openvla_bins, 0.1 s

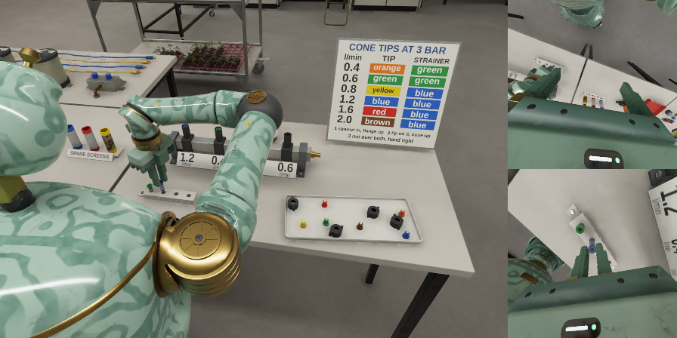R -255 28 897, 4 75 66, 54 -57 62, 15. L -471 -102 596, 3 74 67, -100 -1 6, 110. Base. Camera 674, -4 -75 -66

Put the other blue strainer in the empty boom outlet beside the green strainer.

129 119 121 128 128 128 29 128 128 128 128 128 128 255 128 128 128
